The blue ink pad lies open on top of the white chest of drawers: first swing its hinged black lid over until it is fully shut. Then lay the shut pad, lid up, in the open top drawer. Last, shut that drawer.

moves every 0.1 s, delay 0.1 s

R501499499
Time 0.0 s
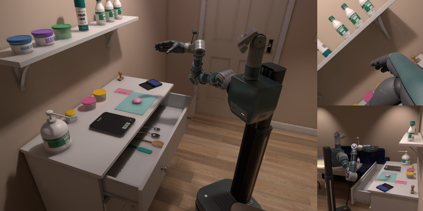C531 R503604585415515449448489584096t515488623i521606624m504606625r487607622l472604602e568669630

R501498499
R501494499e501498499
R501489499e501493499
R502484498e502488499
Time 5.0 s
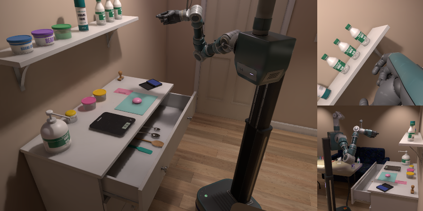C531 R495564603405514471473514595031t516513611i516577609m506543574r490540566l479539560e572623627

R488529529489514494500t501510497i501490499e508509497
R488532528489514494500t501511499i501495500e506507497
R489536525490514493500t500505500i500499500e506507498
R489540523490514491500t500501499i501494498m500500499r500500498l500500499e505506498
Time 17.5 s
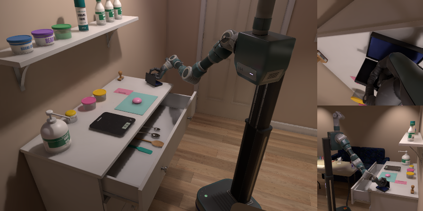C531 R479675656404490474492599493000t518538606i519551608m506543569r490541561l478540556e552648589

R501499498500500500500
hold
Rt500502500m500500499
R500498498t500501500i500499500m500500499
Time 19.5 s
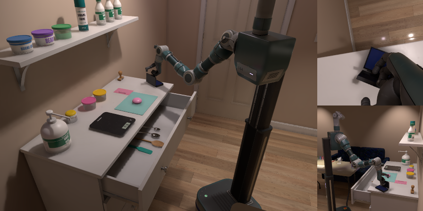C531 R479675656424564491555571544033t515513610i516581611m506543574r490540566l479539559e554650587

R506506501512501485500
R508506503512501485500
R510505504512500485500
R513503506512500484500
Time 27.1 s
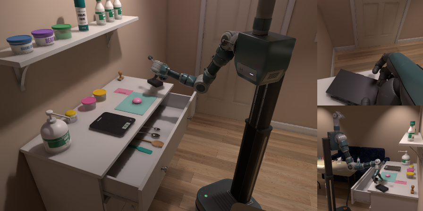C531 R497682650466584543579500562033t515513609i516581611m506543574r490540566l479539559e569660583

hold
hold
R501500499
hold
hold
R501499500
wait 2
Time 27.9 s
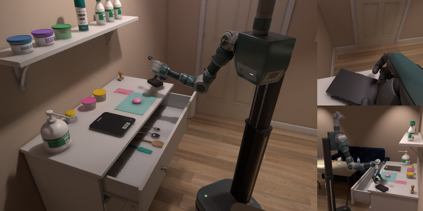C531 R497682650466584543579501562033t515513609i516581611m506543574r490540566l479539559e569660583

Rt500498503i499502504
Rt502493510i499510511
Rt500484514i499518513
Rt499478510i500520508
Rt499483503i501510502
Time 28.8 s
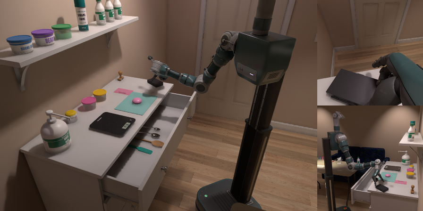C531 R497682650466584543579501562071t515488623i515605624m506543574r490540566l479539559e569660583

hold
R499506501500499500500t500503501i500498501
R498513503499498501500e501498504
R498514503t500502501i500498501
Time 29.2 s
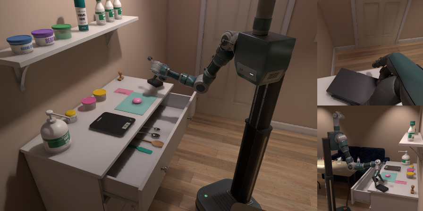C531 R496684650465584542578501563069t515489623i515605624m506543574r490540566l479539559e569660583

R500512502500499500500
R500512500
R501510499
R501506499
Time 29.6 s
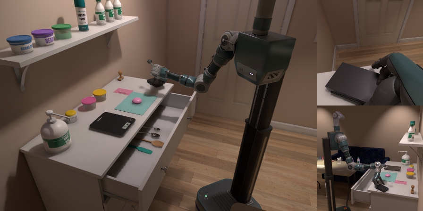C531 R496690651465584541577501564067t515491624i515602625m506543574r490540566l479539559e569660583

hold
hold
hold
Rt500506501i500494501
Rt500512501i500489501
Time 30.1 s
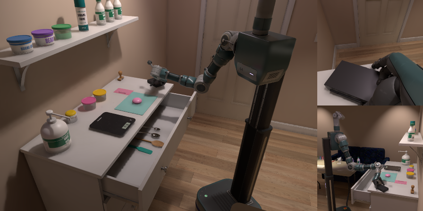C531 R496691651465584541577501564066t515491624i515602625m506543574r490540566l479539559e569660583

Rt500512500i500490500
Rt500509499
Rt500509499i500493499
Rt500501500i500496500
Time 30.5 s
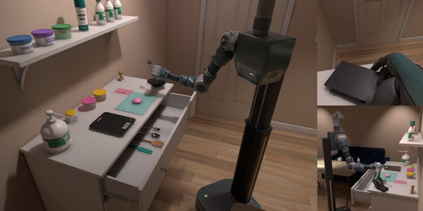C531 R496691651465584541577501564047t515505624i515590626m506543574r490540566l479539559e569660583

Rt500506500i500494500
Rt500513500i501489500m500500497r500500497l500500498
Rt500520499i501484500
Rt500518499m500500497r500500497l501500497
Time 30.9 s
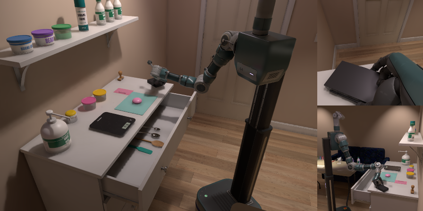C531 R496691651465584541577501564044t516507624i515587625m506544572r490540564l479539558e569660583

Rt500519498i501482499m500500497r500500497
Rm500500497l501501498
Rm500500497r500500497l500500498
Rm500500497r500500497l500500498
hold
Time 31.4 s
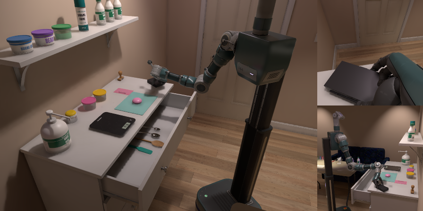C531 R496691651464584541577501564041t516509624i515587626m506544568r491540561l479540555e569660583

R501493499m500500497r500501498l500501498
R501481499
R500470492500497500500
R498467479500491500500m500501498r499501498l500501499
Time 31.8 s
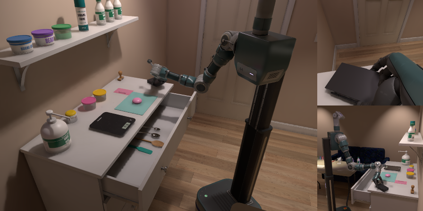C531 R495687651465584541577501564041t515509624i515586626m506544564r491541558l479540553e569660583

R496474467501486500500e512505498
R494484460501484500500e515507496
R492492457500482500500t501517499r500502499l500501499e516507493
R491494456500481500500
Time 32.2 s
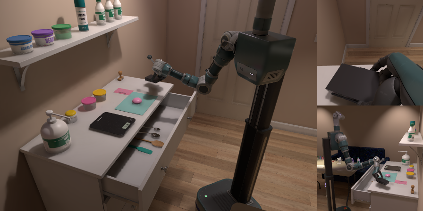C531 R493677639458584535565501576041t515509624i515586626m506545563r490541556l478541552e574662582

R492494456500481500500
R493494456500481501500
R493494456500481501500e512504497
R493495456500481500500e511503499
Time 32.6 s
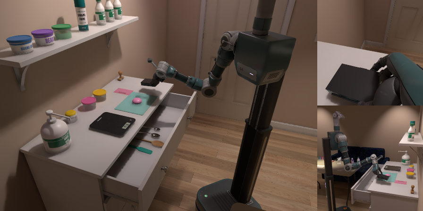C531 R489674619450584521540501591042t514508624i515586626m506545563r490543556l478542551e580665578

R493496456500481500500e509502498
R494496456500481500500e509502498
R495497456500481500500e509501499
R495498456500481501500e508501499
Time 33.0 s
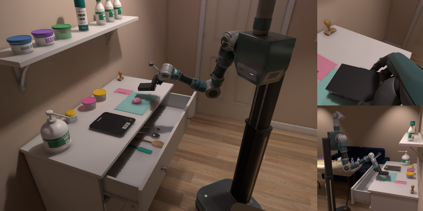C531 R485673599446584506513501599042t514508624i515586626m506545563r490543556l478542551e584666577

R496499456499481501500e507501500
R497500456500481500500e505501501
R497500456500481500500e504500501
R497501456500481500500e503500501
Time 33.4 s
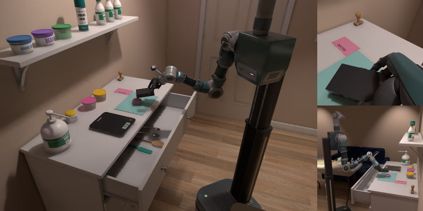C531 R483673580446584491485501599042t514508624i515586626m506545563r490543556l478542551e587666576

R498502456500481500500t502518499e502500501
R499503456499481500500e501500502
R500503456499481500500e500500502
R500503456500481501500e498499502
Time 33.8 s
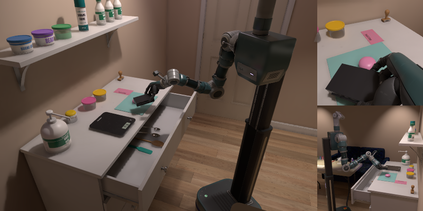C531 R482674560451584476458501591042t515509624i515586626m506545563r490543556l478542551e588666576

R500503456500481501500e497499502
R501505456500481500500e494499502
R501505456500481500500e492499501
R500504456500481500500e490498500
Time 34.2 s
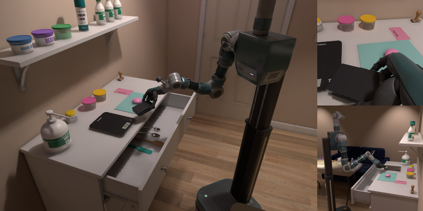C531 R482676540460584463434501575042t515509624i515586626m506545563r490543556l478542551e586666577

R500504456499481500500e488498499
R500505455499481500500e486498499
R500505455500481500500e484498498
R500504455500481501500e482497496
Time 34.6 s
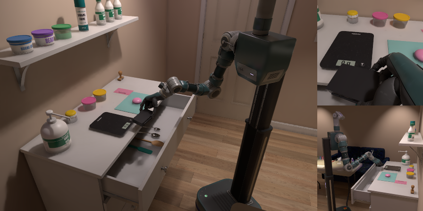C531 R482678521472584453415502553042t515509624i515586626m506545563r490543556l478542551e581666576

R500504455500482500500e481496495
R500504456500482500500
R500504455499481500500
R500505455499481500500
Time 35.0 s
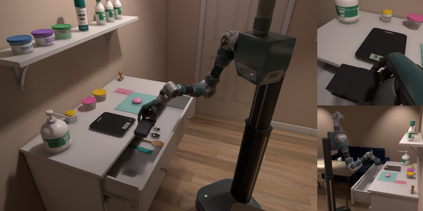C531 R482680501486584448404501528042t515509624i515586626m506545563r490543556l478542551e573664573

R500504459500483500500
R500503465500486500500
R501501477499490500500
R502500490
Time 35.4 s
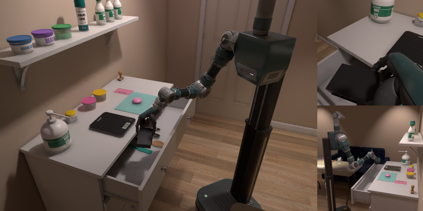C531 R482683483500584446400502503042t515509624i515586626m506545563r490543556l478542551e564662567

R502499499500499501500
hold
hold
R499513500
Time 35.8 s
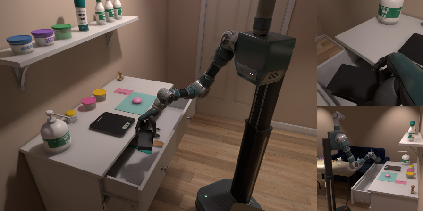C531 R483683481502584446400501499042t515509624i515586626m506545563r490543556l478542551e563661567

R498527500
R498540501
R497546501
R496550502
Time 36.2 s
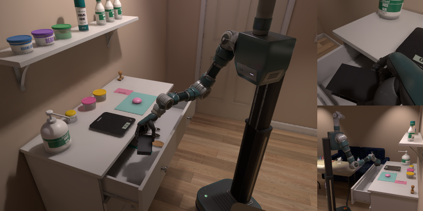C531 R481693481502584446400501499042t515509624i515586626m506545563r490543556l478542551e565662566

R495549502e498500495
R494547503
R492543504
R491539504
